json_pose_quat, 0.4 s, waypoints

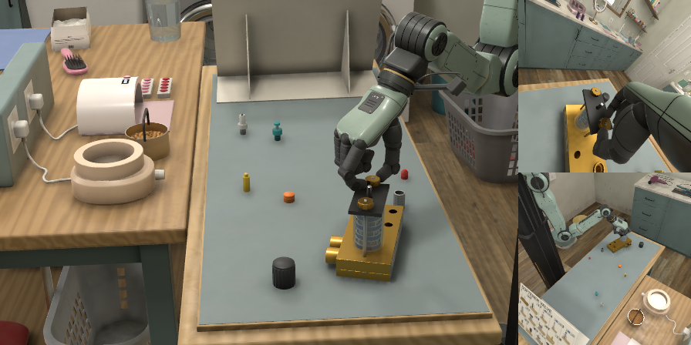R 504 259 140, 0 0 -100, 95 30 0, 13, tips 22 33 129, 23 79 131, 8 52 89, -13 48 79. Base. Camera 1059 1447 808, -26 -86 -44, -95 31 -3
{"arm": {"position": [0.504, 0.259, 0.140], "rotation": [0.000, -0.592, -0.806, -0.001], "gripper": 0.013, "thumb": [0.022, 0.033, 0.129], "index": [0.023, 0.079, 0.131], "middle": [0.008, 0.052, 0.089], "ring": [-0.013, 0.048, 0.079]}, "base": [0.000, 0.000, 0.000]}

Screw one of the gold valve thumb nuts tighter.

{"arm": {"rotation": [0.001, -0.609, -0.793, -0.001], "gripper": 0.010, "thumb": [0.022, 0.032, 0.129], "index": [0.025, 0.070, 0.131], "ring": [-0.013, 0.048, 0.080]}, "base": [0.001, 0.000, 0.000]}
